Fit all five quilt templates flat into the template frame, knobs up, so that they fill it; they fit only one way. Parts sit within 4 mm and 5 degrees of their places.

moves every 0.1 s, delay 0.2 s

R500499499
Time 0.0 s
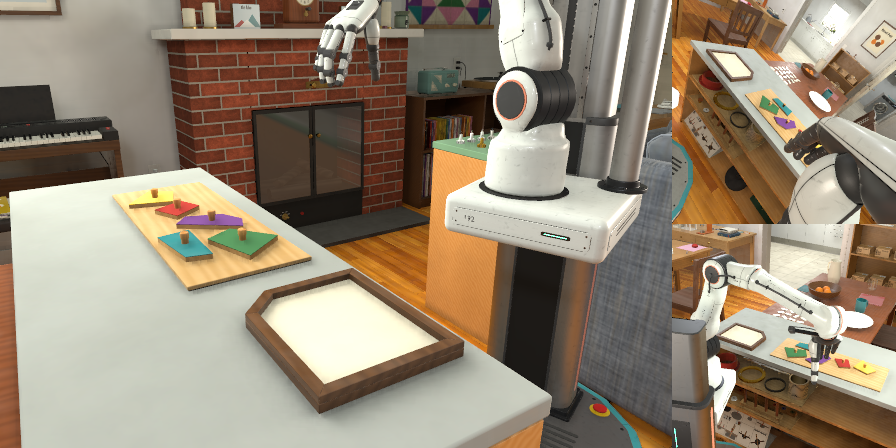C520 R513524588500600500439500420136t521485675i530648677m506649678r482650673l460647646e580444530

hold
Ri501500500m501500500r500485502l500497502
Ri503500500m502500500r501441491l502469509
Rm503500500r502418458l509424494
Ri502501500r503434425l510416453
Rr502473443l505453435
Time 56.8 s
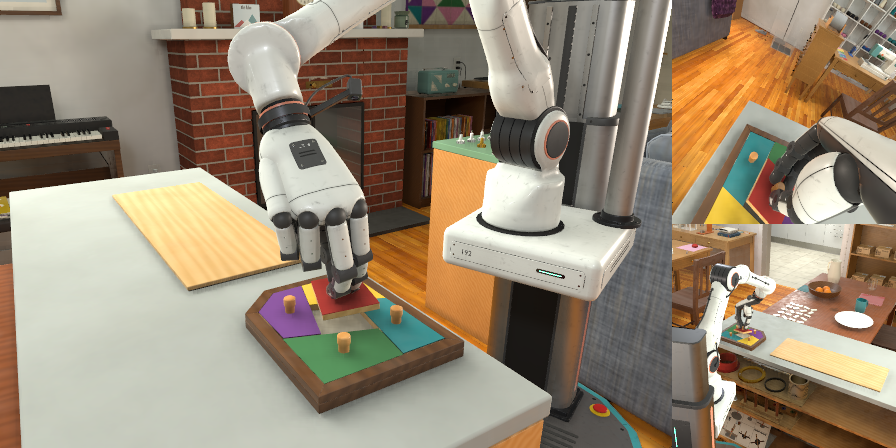C520 R503574402508599513540509409004t522553677i534579678m509578679r486561580l469560572e558469479

Rt499508498i499496499m499495498
R500500501499500500500m500496498
hold
hold
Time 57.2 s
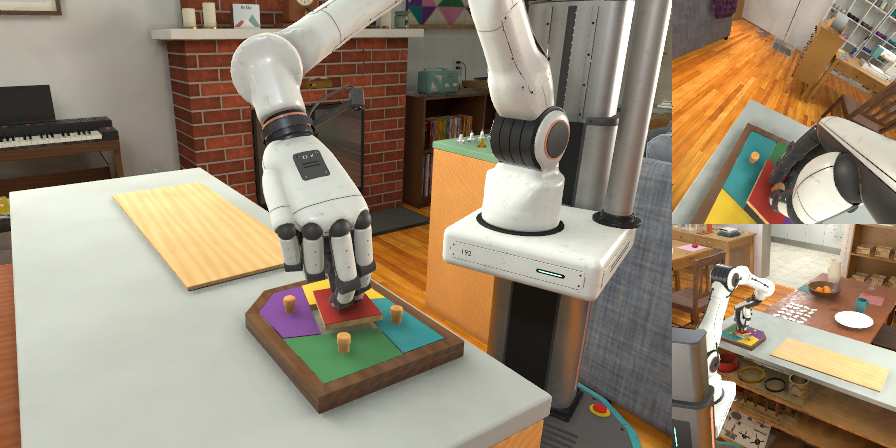C520 R504576401508599512540508409004t522552677i534579678m509578679r486561580l469560572e557469478

hold
hold
hold
R500499502
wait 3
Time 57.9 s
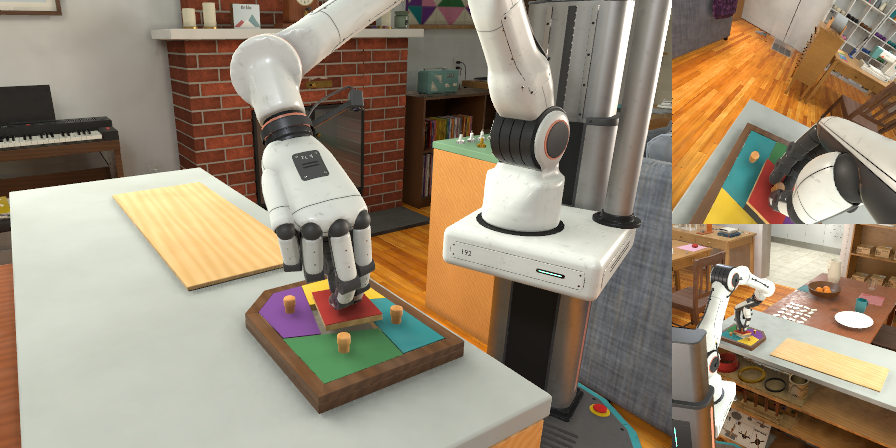C520 R503576401508599512540508409004t522553677i534579678m509578679r486561580l469560572e557469478

R499499502499501500500
R498500503499502500500
R499502503499502500500
R500504502
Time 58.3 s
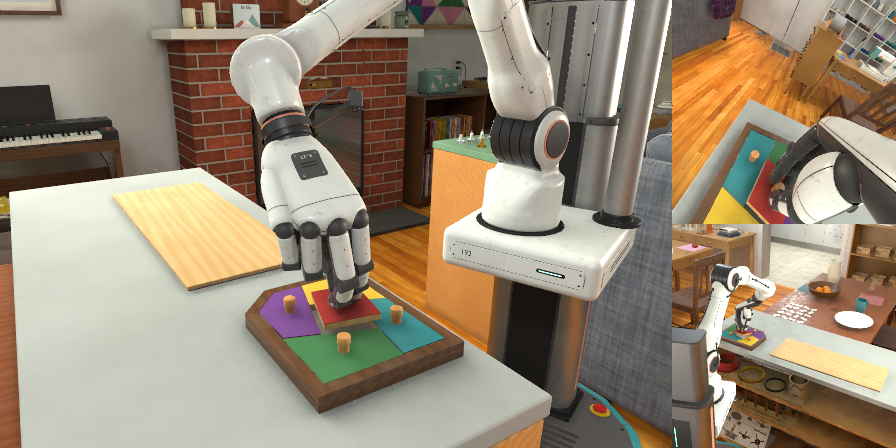C520 R503576402508599511539507408004t522553677i534579678m509578679r486561580l469560572e557469479

R500505501
R500504500
R499502498
R498501497
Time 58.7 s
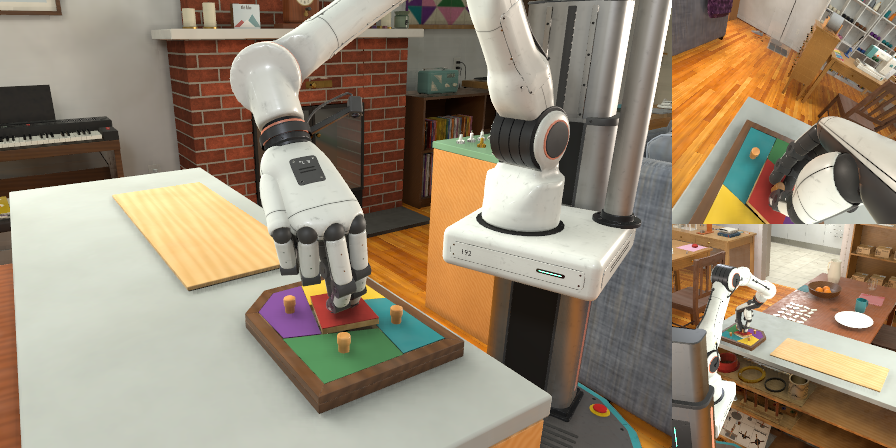C520 R503578402508599510538507408004t522553677i534579678m509578679r486561580l469560572e557469479

R499501499498500502500
R501502502496500503500
R502502503494500504500
R502504504494500504500
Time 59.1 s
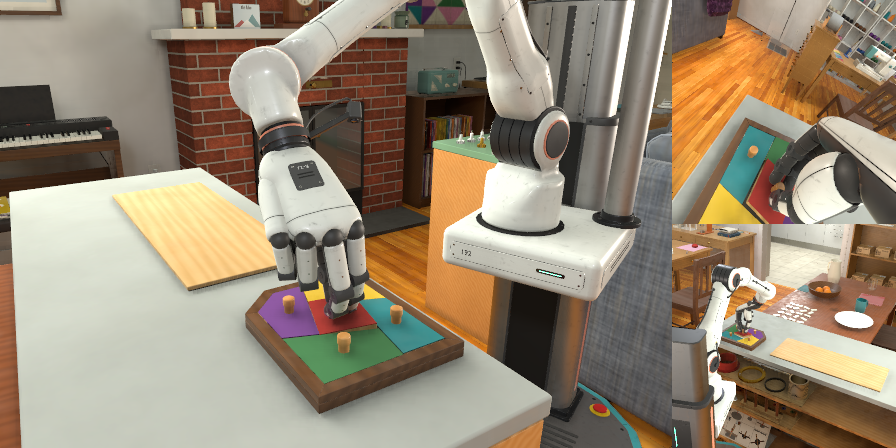C520 R502580401507599509538506408004t522552677i534579678m509578679r486561580l469560572e556470478

R503504505494500504500
R503504505495500504500
hold
Rt500508498i498495498
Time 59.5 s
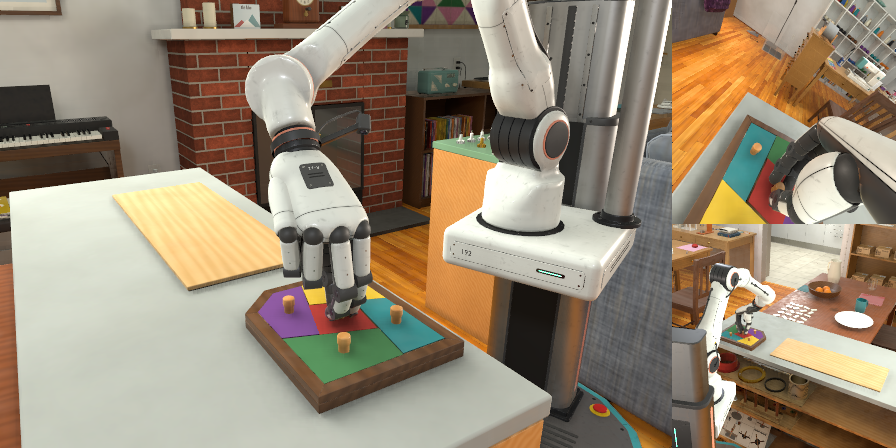C520 R502581402501600500538500407004t522553677i534579678m509578678r486561580l469560572e559467481

Rt501509497m499495498
Rt501510497
Rt501508497m500496498
R501500501t500502499i500498499m500499499
R501499501t500499500i500501500m501501500
Rt500499500m500501500
R501498501t500498500i500502500m500502500
R501495501t500498500i500502500m500503500
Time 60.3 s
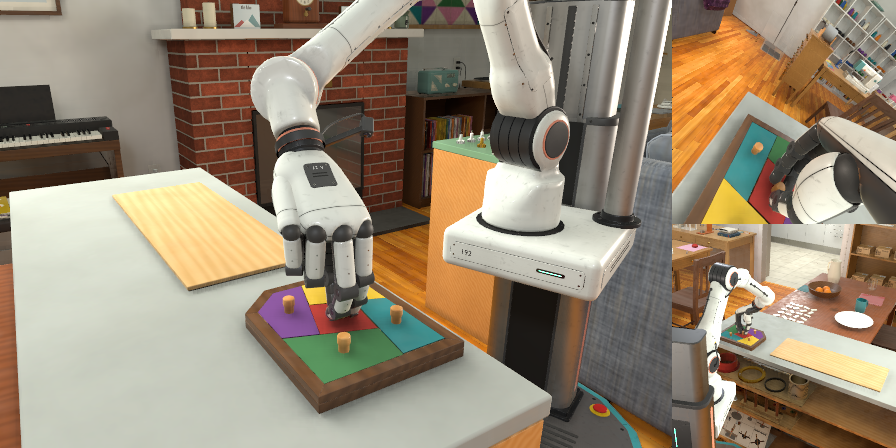C520 R503581402500600499538499407006t522552677i534580678m509579678r486561580l469560572e560467482

R500491501t500495500i500505500m500507500r500499502l500499502
R500482501500501500500t500491500i500510500m500511500r500498506l500500504
R500472503500503500500t500491500i500510500m500510500r500498505l500499505
R500463508500508500500t500495500i500506500r500498509l501497508
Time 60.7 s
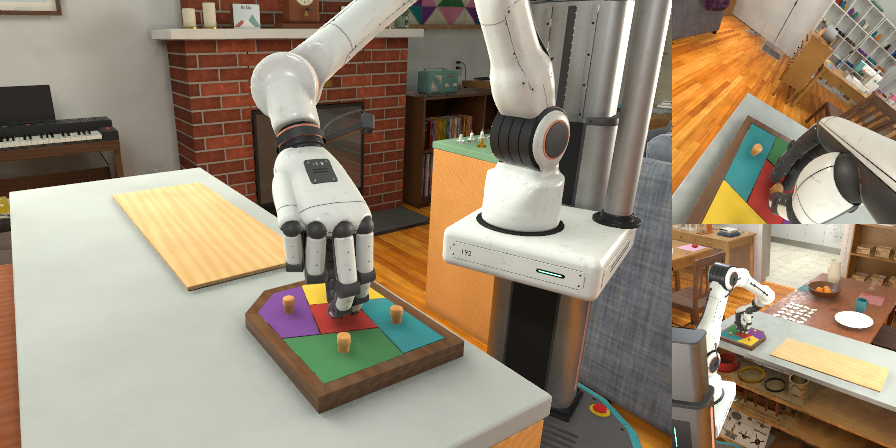C520 R503580403500600499538499407013t521549677i534583678m509583678r486561580l469559573e561466483

R500461514501514499500l502497505
R499466518501519499500r500499506l501498504
R499472519501520500500l500500502
R499480515501516500500m500499500l500500502
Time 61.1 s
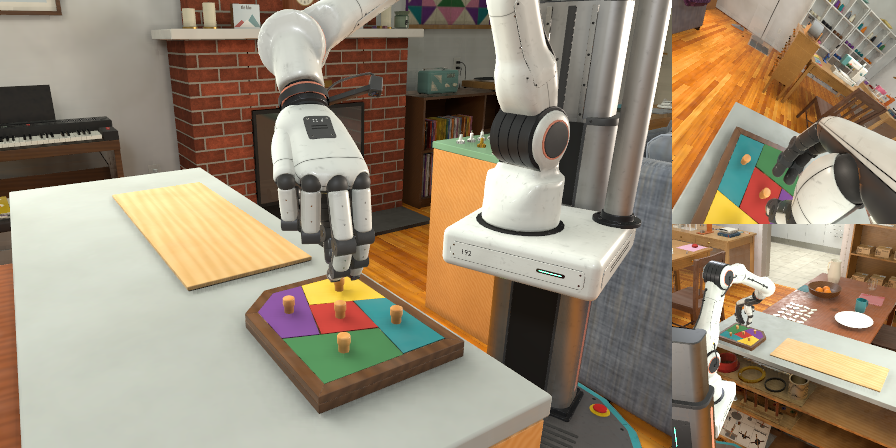C520 R502565406500600499526499403031t521540677i534593678m509593678r486557590l469556581e569462489

R499487511501511500500l501500502
R500493507501506500500r500500501
R500496503500503501500
R500499501
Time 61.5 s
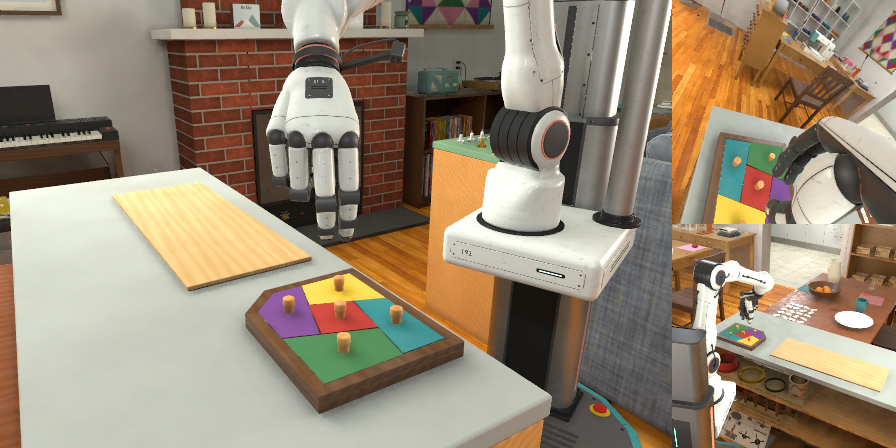C520 R501556412501600500501500400031t521540677i534593678m509593678r486557593l470556584e579459496

hold
hold
hold
hold
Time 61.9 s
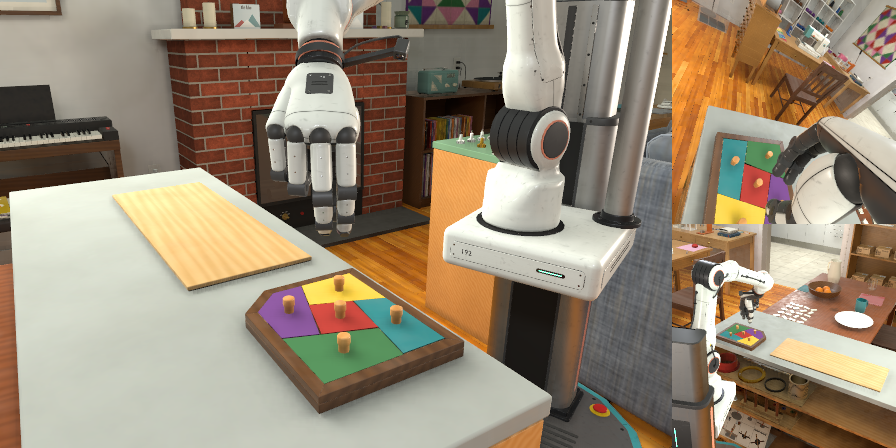C520 R501556413500600500499500400031t521540677i534593678m509592678r486557594l470556585e581458497

hold
hold
hold
hold
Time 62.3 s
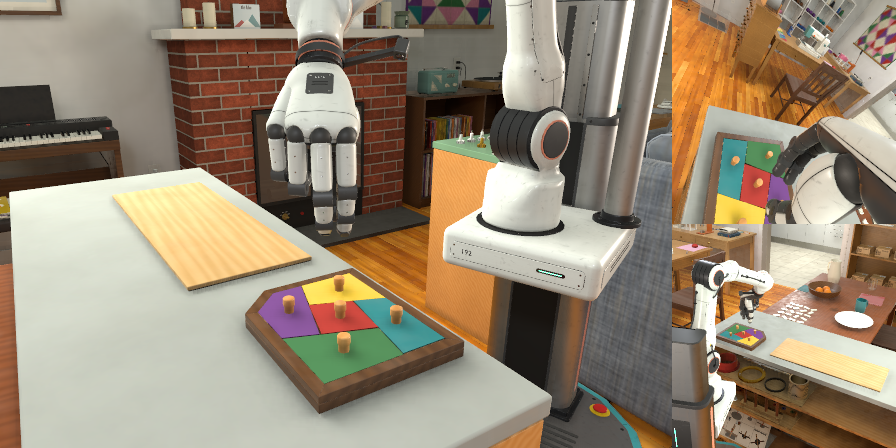C520 R501555413500600500499500400031t521540677i534593678m509592678r486557594l470556585e581458497

hold
hold
hold
hold
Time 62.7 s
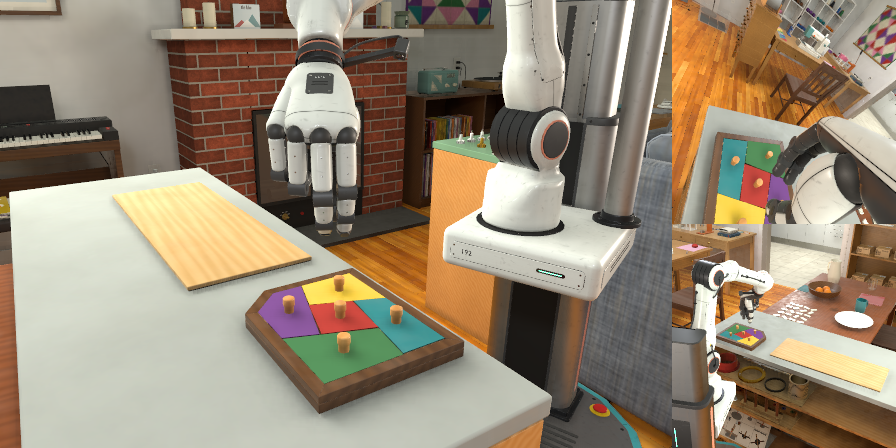C520 R501555413500600500499500400031t521540677i534593678m509592678r486557594l470556585e581458497

done
